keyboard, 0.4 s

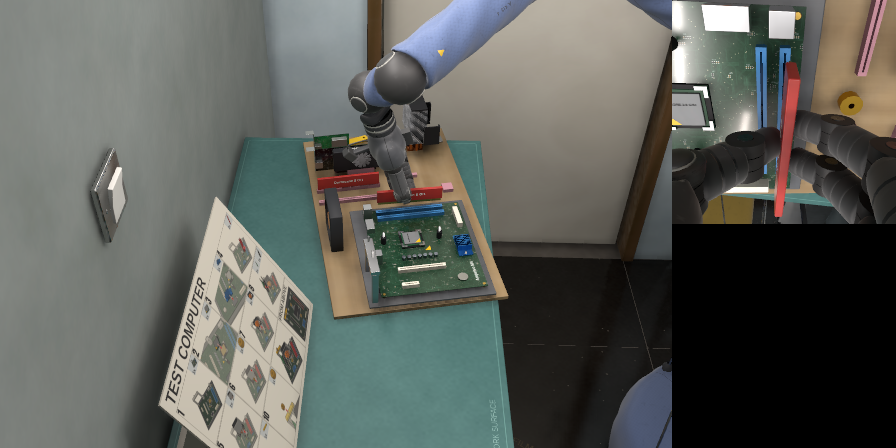R 106 1060 1276, 26 96 8, -11 -6 99, 1, tips 0 -11 176, 15 12 177, -15 12 177. Base. Camera 1939, -2 67 74, 100 3 0

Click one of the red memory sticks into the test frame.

> d1 f8 w1 q1 x1
